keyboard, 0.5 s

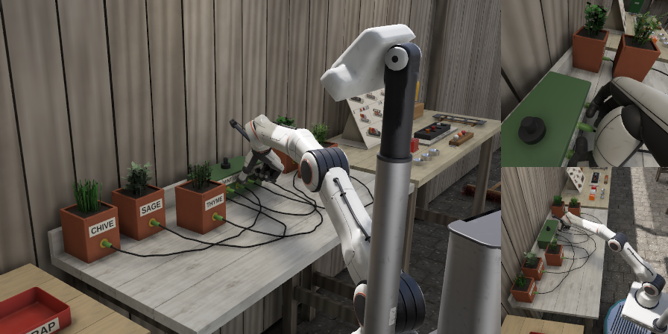R -4 679 1811, -41 88 22, 62 10 77, 24, tips 23 35 154, 24 100 155, 9 62 105, -14 56 93, -30 56 85. Base. Camera 1573, 0 33 95, 100 0 0

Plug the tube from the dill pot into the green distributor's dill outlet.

> d6 r18 s4 z4 thumb 1 0 0 index 1 -4 1 ring 0 1 1 B 0 0 -0.1
